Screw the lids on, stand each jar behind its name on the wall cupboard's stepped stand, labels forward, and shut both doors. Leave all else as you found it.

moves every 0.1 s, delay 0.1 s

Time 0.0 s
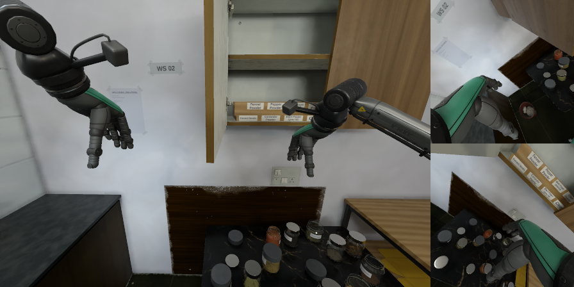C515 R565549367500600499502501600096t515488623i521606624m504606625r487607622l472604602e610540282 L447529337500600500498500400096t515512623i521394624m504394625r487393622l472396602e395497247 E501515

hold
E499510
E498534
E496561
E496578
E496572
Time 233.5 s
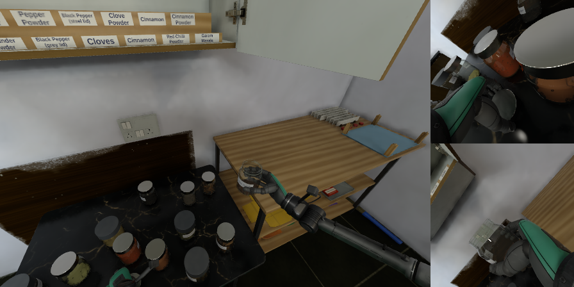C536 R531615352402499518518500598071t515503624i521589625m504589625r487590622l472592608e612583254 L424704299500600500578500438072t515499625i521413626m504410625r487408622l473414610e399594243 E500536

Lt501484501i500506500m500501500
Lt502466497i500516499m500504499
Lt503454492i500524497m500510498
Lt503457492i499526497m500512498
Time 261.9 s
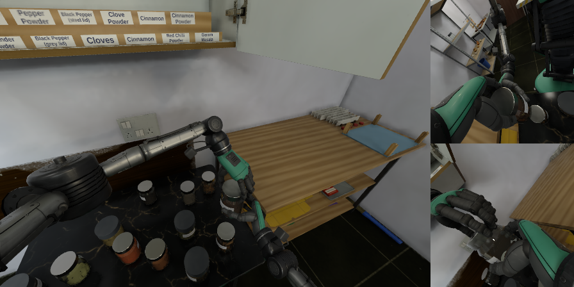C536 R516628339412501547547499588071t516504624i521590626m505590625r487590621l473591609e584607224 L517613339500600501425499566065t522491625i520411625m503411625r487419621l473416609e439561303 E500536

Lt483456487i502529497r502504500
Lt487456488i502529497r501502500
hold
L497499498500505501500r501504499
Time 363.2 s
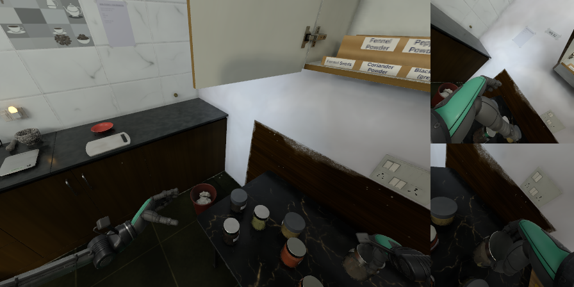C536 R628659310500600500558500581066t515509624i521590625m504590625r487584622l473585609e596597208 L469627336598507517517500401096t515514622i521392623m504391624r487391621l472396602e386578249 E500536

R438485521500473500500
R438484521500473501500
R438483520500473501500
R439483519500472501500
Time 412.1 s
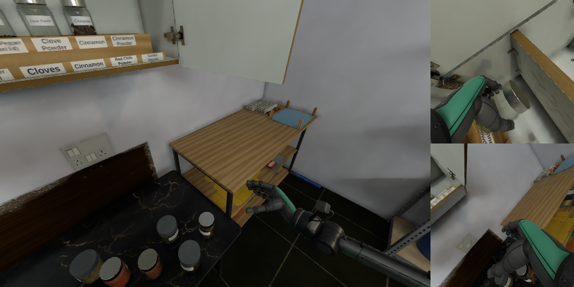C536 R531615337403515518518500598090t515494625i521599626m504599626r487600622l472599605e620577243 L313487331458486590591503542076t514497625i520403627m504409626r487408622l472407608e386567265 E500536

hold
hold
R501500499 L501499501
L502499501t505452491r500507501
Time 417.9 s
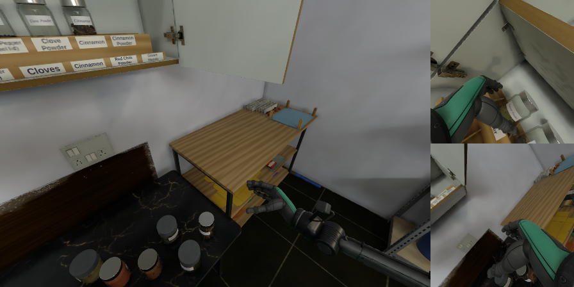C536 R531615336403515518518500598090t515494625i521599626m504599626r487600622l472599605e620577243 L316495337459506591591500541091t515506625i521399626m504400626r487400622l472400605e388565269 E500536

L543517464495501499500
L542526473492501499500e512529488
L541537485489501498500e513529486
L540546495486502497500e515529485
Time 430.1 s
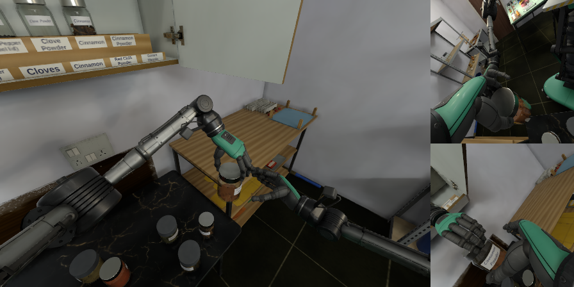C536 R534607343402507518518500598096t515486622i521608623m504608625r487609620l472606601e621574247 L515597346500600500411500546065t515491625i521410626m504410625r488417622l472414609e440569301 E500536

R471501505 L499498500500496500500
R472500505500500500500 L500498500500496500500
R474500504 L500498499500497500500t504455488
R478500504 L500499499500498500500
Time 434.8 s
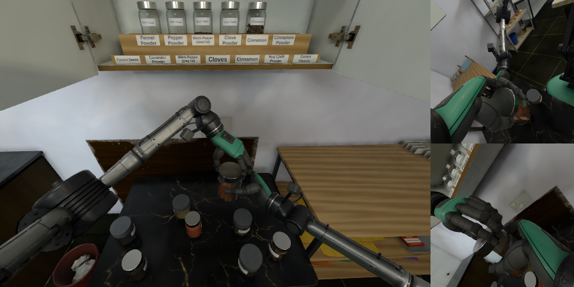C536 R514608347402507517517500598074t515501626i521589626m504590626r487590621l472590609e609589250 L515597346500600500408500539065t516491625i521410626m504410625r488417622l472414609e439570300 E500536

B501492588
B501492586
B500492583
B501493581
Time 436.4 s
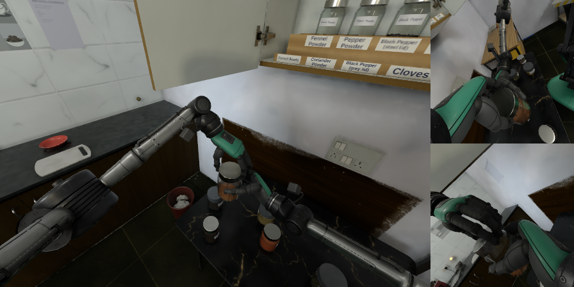C536 R514608347402507517517500598074t515501626i521589626m504590626r487590621l472590609e609589251 L515597346500600500408500538065t515491625i521410626m503410625r488417622l472414609e439570300 E500536

B500499508
hold
Rt503544494i500475498m500489499
hold
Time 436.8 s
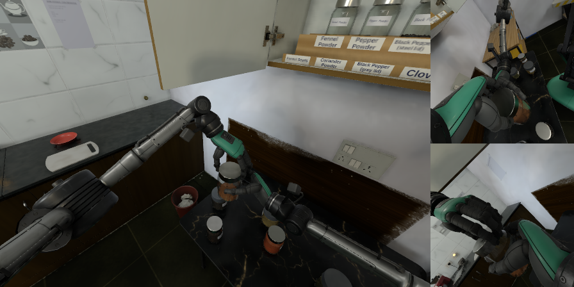C536 R514608347402507517517500598074t515501626i521589626m504590626r487590621l472590609e609589251 L515597346500600500408500538065t515491625i521410626m503410625r488417622l472414609e439570300 E500536

hold
R500500500 L500499500500500500500t502467494i500519499m501512499r500502500
Lt500490500i500506500m500504500r500501500
L500499499t500501500i500499500m500499500r500499500l500499500
Lt500501500i500499500m500499500r500498500l500498500
Lt500501500i500498500m500498500r500497500l500497500
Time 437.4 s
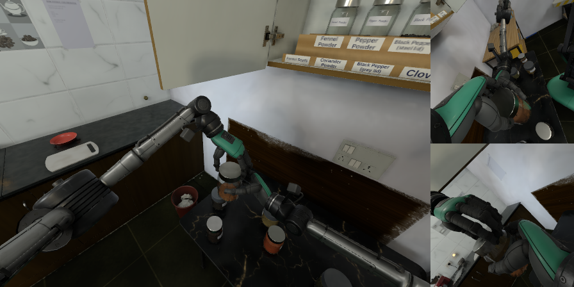C536 R514608347402507517517500598074t517502625i521590626m504590626r487590622l472590609e609589251 L515597346500600500408500538067t515493625i521410625m503410626r487417622l472414609e439570300 E500536

Lt500501500i500498500m500498500r500497500
Lt501506499i500494500m500494500r500493500l501497499
R500498499 Lt501512499i500489499m500489500r500489500l500491497
Rt500544494 Lt500511500i500490499m501490500r500488500l500490496
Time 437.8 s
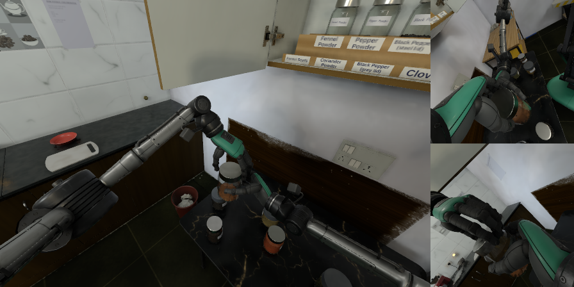C536 R515608347402507517517500598073t517502625i521590626m504590626r487590622l472590609e609589251 L515596346500600500408500538079t515498624i521403626m503404626r487410622l473409609e439570300 E500536

Li500495500m501496500
Lt500501500i500501500m501501499
L500499500t500499500i500504501m500503500
Li500503500m500503500
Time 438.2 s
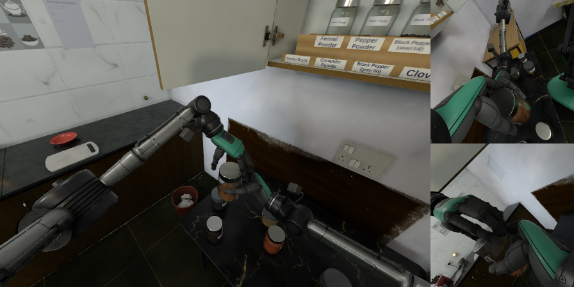C536 R515608347402507517517500598073t515502625i521590626m504590626r487590622l472590609e609589251 L515597346500600500408500538092t515506624i521400626m504398625r487400622l472401605e439570300 E500536

Li500500499
L500498499i500497498
L499492499i500496497
L499484500500498499500i500495496
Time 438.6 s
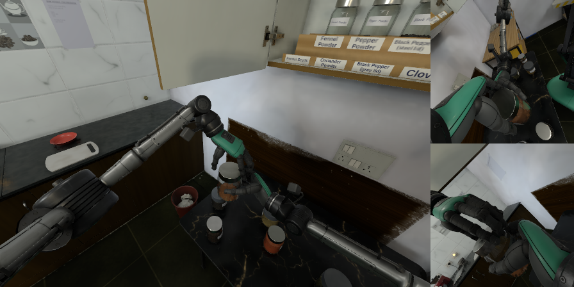C536 R514608347402507517517500598073t515502625i521590626m504590626r487590622l472590609e609589251 L515596346500600500408500538089t515506624i521403627m504400625r487400622l472401605e439569300 E500536

R501498500 L498474499499494497500i500498498
R503496500501501500500 L496468498498490495500
R511491500502504501500 L492465497496483491500i500501501
R520484499504507501500 L488468497493477488500i500501501
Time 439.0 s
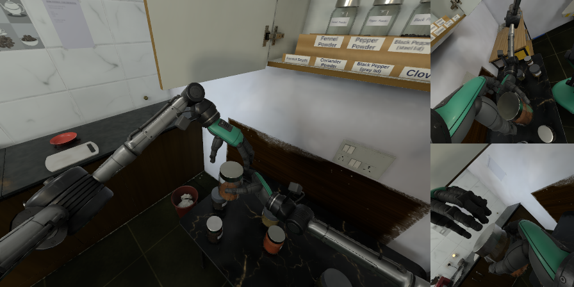C536 R515607347402506518518500598073t515502625i521590626m504590626r487590622l472590609e609589250 L514587346504600499405504531091t515506624i521399624m504400625r487400622l472401605e436568300 E500536

R531475499505511502500 L483475498491473485500
R541467499507514503500 L481484500489471484500
R550463499508517503500 L479492502487470482500
R555460498508519503500 L478498504486470482500
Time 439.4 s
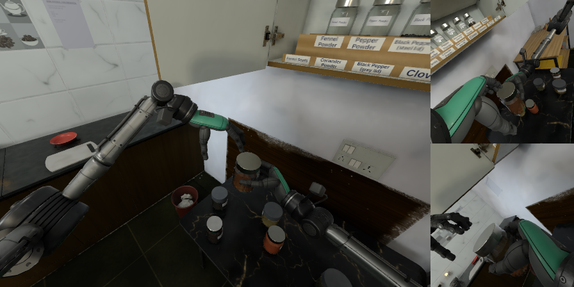C536 R530596348406502535535492593074t515502625i521590626m504590626r487590622l472590609e608592238 L508575345529595492405528488090t515506624i521400625m504400625r487400622l472401605e425574294 E500536

R557459497508520503500 L477503506485472481500
R557459495508520503500 L477506506484473481500
R556459494507520502500 L476510506482474480500
R556459493507520502500 L476513506482474480500
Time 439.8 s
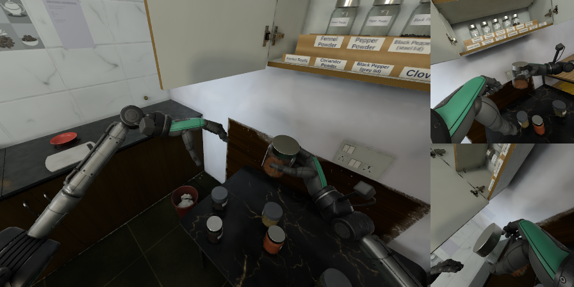C536 R555579347420494559559484579074t515502625i521590626m504590626r487590622l472590609e599599220 L500576348557581490429543445090t515506624i521400625m504400625r487400622l472401605e414586281 E500536

R556458492507520502500 L475515506481475480500
R556459490506520503500 L475517506480476480500
R556458489506520503500 L475519506480478479500
R556459488505519502500e467514515 L474520505480479478500
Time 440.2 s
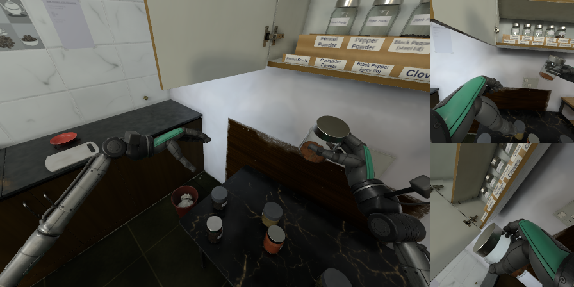C536 R579562344439487579579480558074t515502625i521590626m504590626r487590622l472590609e584606215 L490582351581558495467538414090t515506624i521400625m504400625r487400622l472401605e409595264 E500536

R555458487505519502500e473512522 L473520504480479477500
R555459485504519503500e476511530 L473521504480480477500e501511466
R554458483504519503500e479510537 L476520503482483479500
R553458481504519503500e493505537 L480517503485487482500
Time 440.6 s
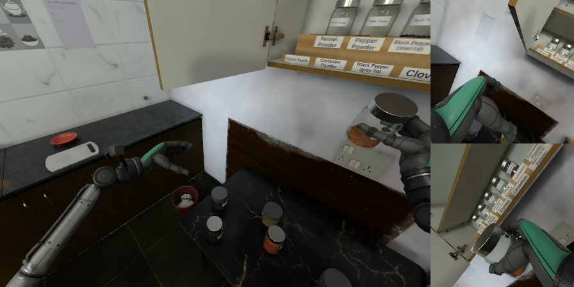C536 R603546339462481591592479534074t515502625i521590626m504590626r487590622l472590609e573610222 L480589353595529508504516401090t515506624i521400625m504400625r487400622l472401605e409601249 E500536

R552458479503519503500e508500533 L486511502489491488500
R552458477502519504500e515497534 L491507501493494493500
R552457475502518504500
R551457473502517504500
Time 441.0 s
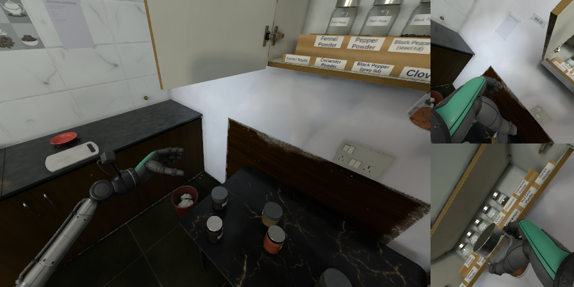C536 R625529330488478597598482508074t515502625i521590626m504590626r487590622l472590609e575611236 L474593354597515517517500402090t515506624i521400625m504400625r487400622l472401605e410603242 E500536

R549458471501517505500
R548459469501517505500 L500500500500500499500
R548459467500516505500e538476528
R549459466500515505500e543471521
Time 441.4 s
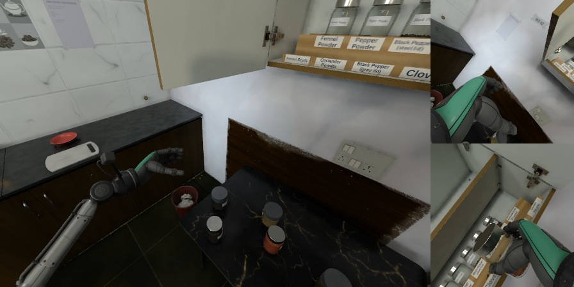C536 R646513318512477597598488485074t515502625i521590626m504590626r487590622l472590609e585605250 L474593354597515517517500402090t515506624i521400625m504400625r487400622l472401605e411603241 E500536

R550460465500514506500e544466516
R550462466499513506500
R550463470499511505500
R551467477499510504500
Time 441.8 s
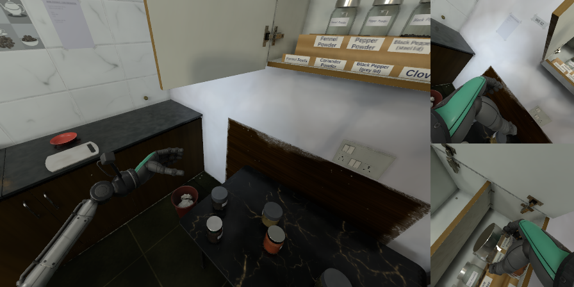C536 R668498304532480593594495467074t515502625i521590626m504590626r487590622l472590609e603592257 L474593354597515517517500402090t515506624i521400625m504400625r487400622l472401605e411603241 E500536

R550472489499508504500e531464499
R548479501499506503500e525467498
R544486514499504502500e519472498
R540492524
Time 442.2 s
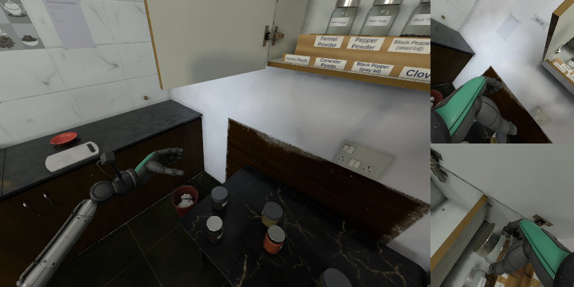C536 R689488300541483590591499458074t515502625i521590626m504590626r487590622l472590609e616577258 L474593354597515517517500402090t515506624i521400625m504400625r487400622l472401605e411603242 E500536

R534496529
R528498528500501500500
R520498521
R513499514
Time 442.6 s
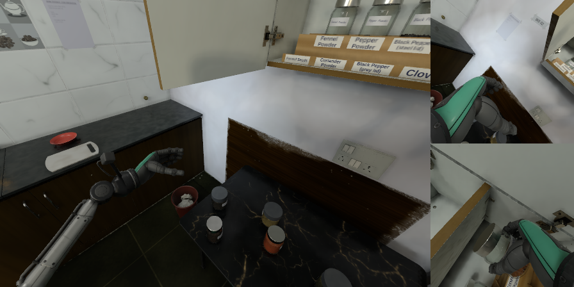C536 R703487311543485589590499457074t515502625i521590626m504590626r487590622l472590609e620568258 L474593354597515517517500402090t515506624i521400625m504400625r487400622l472401605e410603241 E500536

R505499507
R501499503
hold
hold
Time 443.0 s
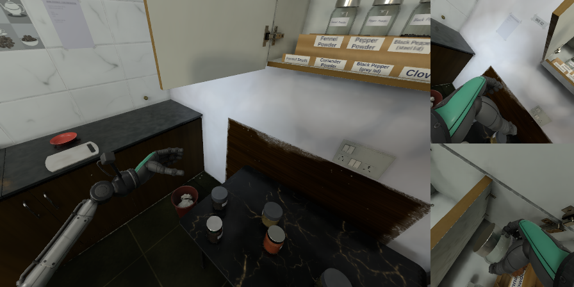C536 R705487314543484589590499456074t515502625i521590626m504590626r487590622l472590609e621566258 L474593354597515517517500402090t515506624i521400625m504400625r487400622l472401605e411603242 E500536

hold
hold
R499498500
R498498500
hold
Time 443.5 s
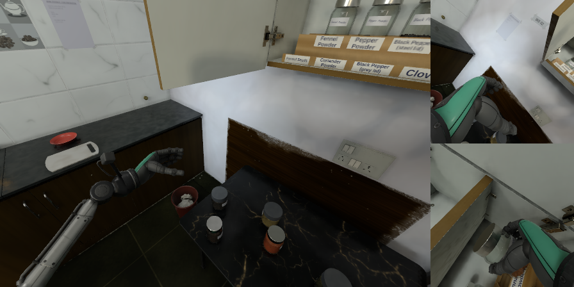C536 R705487314543484589590499456074t515502625i521590626m504590626r487590622l472590609e621566258 L474593354597515517517500402090t515506624i521400625m504400625r487400622l472401605e411603241 E500536

hold
R500499501
R502500505
R504501511
R507501521500499501500e503490501
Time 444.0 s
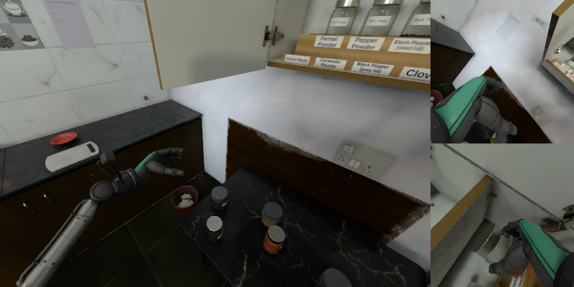C536 R705487315543484589590499456074t515502625i521590626m504590626r487590622l472590609e621565259 L474593354597515517517500402090t515506624i521400625m504400625r487400622l472401605e411603241 E500536

R511501529e504485503
R514500534500499500500e504480506
R515501537
R516500536499500500500
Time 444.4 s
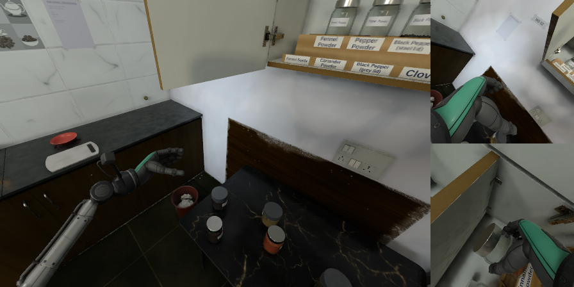C536 R710488326542485590591500458074t515502625i521590626m504590626r487590622l472590609e622560260 L474593354597515517517500402090t515506624i521400625m504400625r487400622l472401605e411603241 E500536

R516501534498500501500
R513503528496500502500
R509506522493500504500
R505509515490500505500
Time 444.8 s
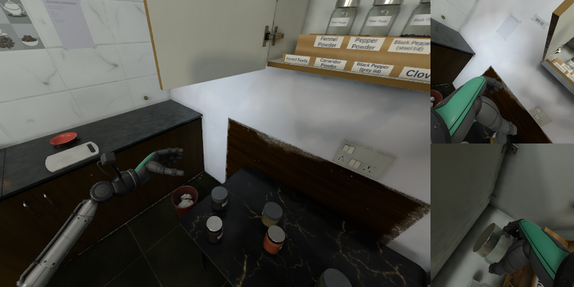C536 R716489340542488590591499458074t515502625i521590626m504590626r487590622l472590609e622549267 L474593354597515517517500402090t515506624i521400625m504400625r487400622l472401605e411603241 E500536

R503511509488500505500
R502509506490500504500
R501505504493500503500
R500502502496500502500
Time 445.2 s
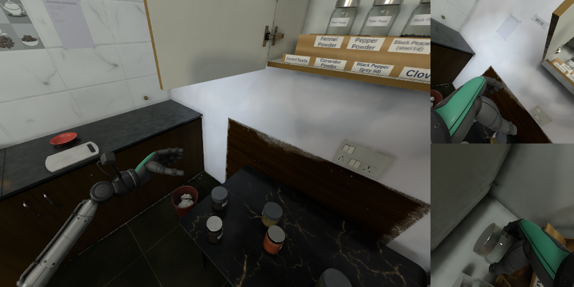C536 R718494345542504591591499458074t515502625i521590626m504590626r487590622l472590609e621543270 L474593354597515517517500402090t515506624i521400625m504400625r487400622l472401605e411603241 E500536

hold
hold
hold
hold
R499500499
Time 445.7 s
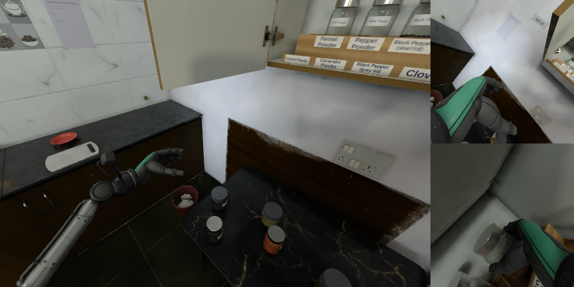C536 R719495345542508590591499458074t515502625i521590626m504590626r487590622l472590609e621541270 L474593354597515517517500402090t515506624i521400625m504400625r487400622l472401605e411603241 E500536

R499502500
R500503500
R499504500
R499504499
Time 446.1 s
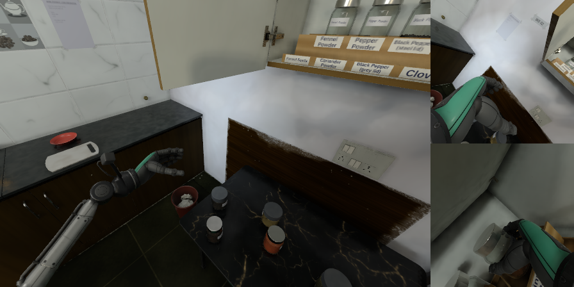C536 R719496345542508590591499458074t515502625i521590626m504590626r487590622l472590609e621542270 L474593354597515517517500402090t515506624i521400625m504400625r487400622l472401605e411603241 E500536

R499503499
R500498500
hold
Rt499543494i499475498r501491500
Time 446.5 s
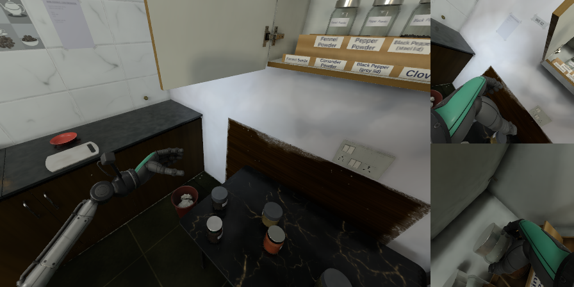C536 R719496346542508590591499458073t516502625i521590626m504590626r487590622l472590609e621543270 L474593354597515517517500402090t515506624i521400625m504400625r487400622l472401605e411603241 E500536

R499499499
hold
R499499499
Rt500524500i500486500m500494500r500495500
R499499499t500502500i500499500m500499500r500499500
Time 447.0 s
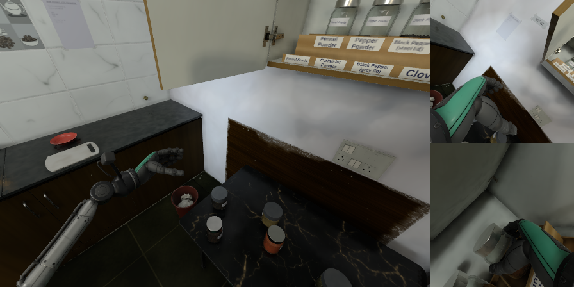C536 R719496345542508590591499458074t515501625i521590626m504590626r487590622l472590609e621543270 L474593354597515517517500402090t515506624i521400625m504400625r487400622l472401605e411603241 E500536

Rt500499500i500501500m500501500r500501500l500501500
Rt500499500i500502500m500502500r500502500
Rt500499501i500502500m500502500r500502500l500502499
R499499499t500499501i500502500m500503500r500503500l500503499
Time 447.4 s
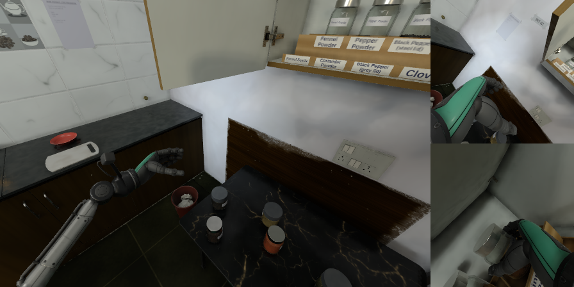C536 R718496345542508590591499458079t515498625i521592626m503592626r487592622l472591609e621543270 L474593354597515517517500402090t515506624i521400625m504400625r487400622l472401605e411603241 E500536

R499500497t500496500i500507500m500508500r500508500l500507497
R497500493t500494499r500508500l500508496
R495499487
R491498480t500498499
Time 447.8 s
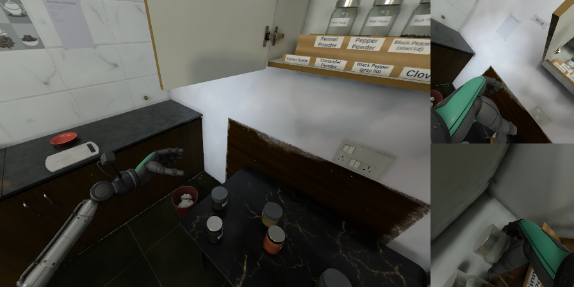C536 R718496343542508590591499458091t515493625i521599626m503600626r487600622l473596606e622544269 L474593354597515517517500402090t515506624i521400625m504400625r487400622l472401605e411603241 E500536

R485498473t500501500i500501499
R478498466i500501500
R472498461i500501500
R467499457
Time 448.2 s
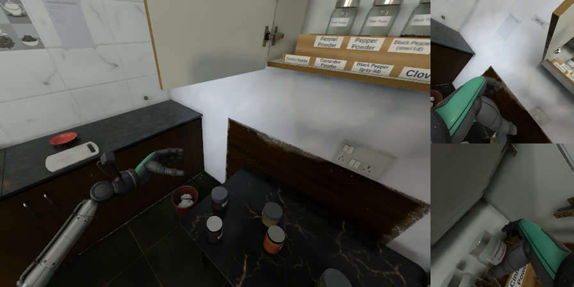C536 R711496331542508590591499457093t515493624i521601625m503600626r487601622l473597606e624553261 L474593354597515517517500402090t515506624i521400625m504400625r487400622l472401605e411603241 E500536

R463502455
R461505454
R460510457498499499500
R460517463496498498500
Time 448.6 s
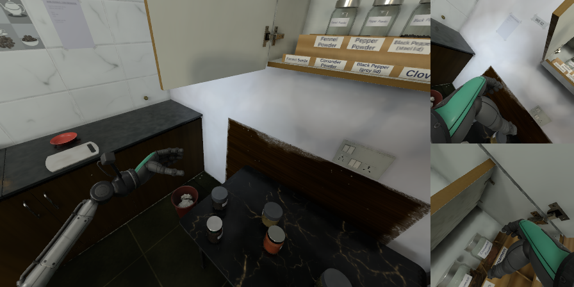C536 R695497313542507590591499458092t515493624i521600626m503600626r487601622l473597606e621568257 L474593354597515517517500402090t515506624i521400625m504400625r487400622l472401605e411603241 E500536

R461527473493498498500e481536492
R463539484490497497500e477539488
R466549494487496495500e472541485
R470556502484494494500e468542481
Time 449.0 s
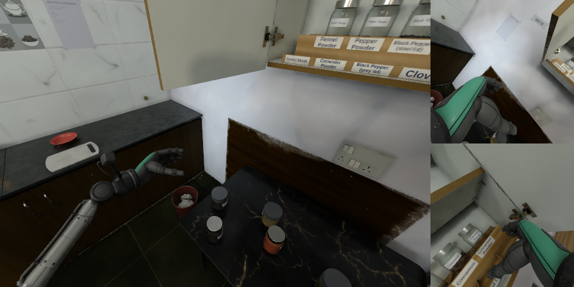C536 R679510302540515590592491461092t515493624i521600626m503600626r487601622l473597606e613583254 L474593354597515517517500402090t515506624i521400625m504400625r487400622l472401605e411603242 E500536

R473559507483493494500e466539476
R475560509483493494500e465535471
R476561510483493494500e465530468
R477561510482491494500e467524465
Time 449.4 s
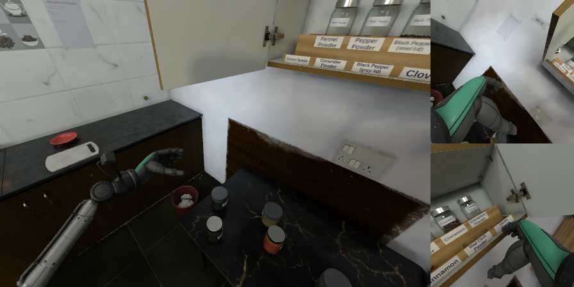C536 R668534305535533588593474473092t515493624i521600626m503600626r487601622l473597606e599599244 L474593354597515517517500402090t515506624i521400625m504400625r487400622l472401605e411603241 E500536

R479562510482490495500e469518463
R480561509483490495500e471513461
R479562509483489495500e473508460
R479562508483488495500e477503460
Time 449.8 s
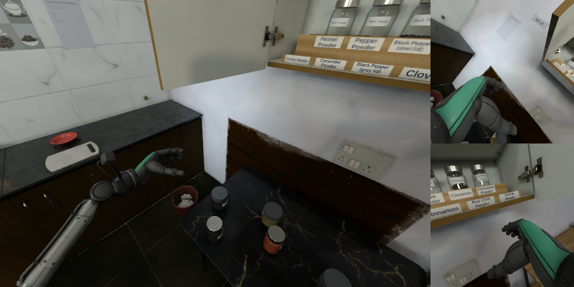C536 R659560308527552581592463494092t515493624i521600626m503600626r487601622l473597606e586607229 L474593354597515517517500402090t515506624i521400625m504400625r487400622l472401605e411603241 E500536

R480562506483488496500e484497459
R480562504483487496500e495489452
R479562503483486496500e500485455
R479562502483486496500e500485463
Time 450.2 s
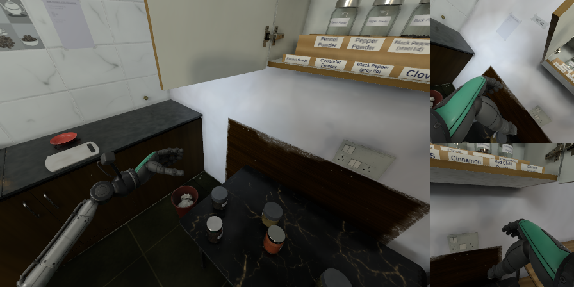C536 R650587310517569570589458520092t515493624i521600626m503600626r487601622l473597606e579606211 L474593354597515517517500402090t515506624i521400625m504400625r487400622l472401605e411603241 E500536

R479562501483486496500e501486471
R478562500483485496500e501488478
R478562499484484497500e503490483
R478561498484484497500e508488486
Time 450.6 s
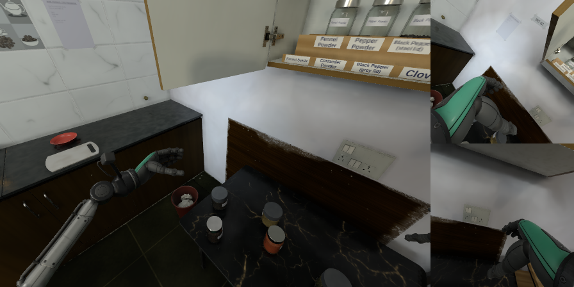C536 R640614310509584554579461547092t515493624i521600626m503600626r487601622l473597606e579601199 L474593354597515517517500402090t515506624i521400625m504400625r487400622l472401605e411603242 E500536

R479561497484484497500e514487489
R479561496485484497500e518487493
R478562495485484497500
R477562494485483497500
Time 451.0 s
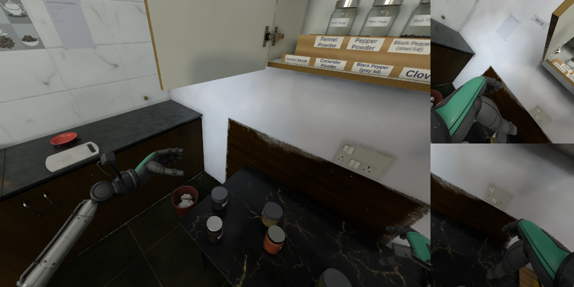C536 R631640307502593536564471572092t515493624i521600626m503600626r487601622l473597606e583596194 L474593354597515517517500402090t515506624i521400625m504400625r487400622l472401605e411603242 E500536

R477561494485483498500
R478561493484483498500
R479557492485483498500
R481551493487485498500
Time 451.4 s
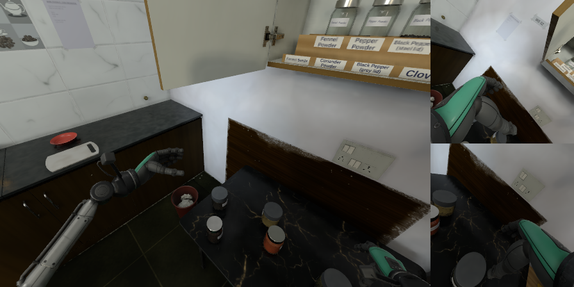C536 R621666304499599514543488589092t515493624i521600626m503600626r487601622l473597606e592593197 L474593354597515517517500402090t515506624i521400625m504400625r487400622l472401605e411603241 E500536

R485541493490488499500
R489528496493492499500
R493516497496495499500
hold
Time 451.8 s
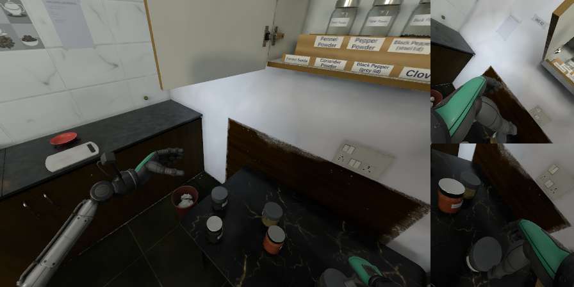C536 R616681301500600501528499596092t515493624i521600626m503600626r487601622l473597606e598593203 L474593354597515517517500402090t515506624i521400625m504400625r487400622l472401605e411603241 E500536

R499501499
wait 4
R501500500
hold
hold
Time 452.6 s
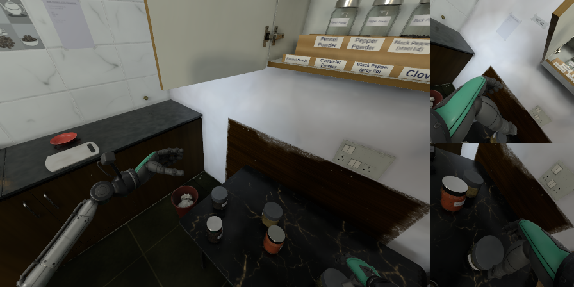C536 R615682300500600500527500596092t515493624i521600626m503600626r487601622l473597606e598593204 L474593354597515517517500402090t515506624i521400625m504400625r487400622l472401605e411603241 E500536

hold
R500505501t500495499i500505499m501505500r500505500l499506497
R501511502t500490496i500510496m501511497r500511497l500509495
R501520502t500489495i500511495m500512496r500512496l499513492
R501526501m500508496l499509494
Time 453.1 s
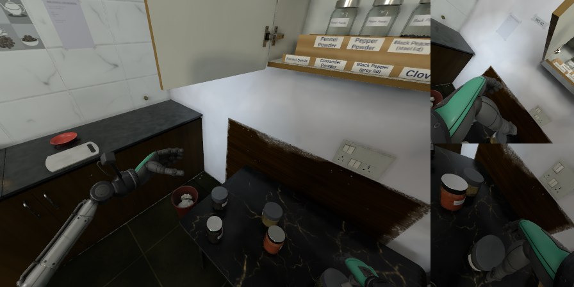C536 R616685301500600500527500596096t515487622i521607623m504608624r487609620l473603603e598594205 L474593354597515517517500402090t515506624i521400625m504400625r487400622l472401605e411603242 E500536

R501526501m500503498l499506496
R501523500
R500516500
R500509500
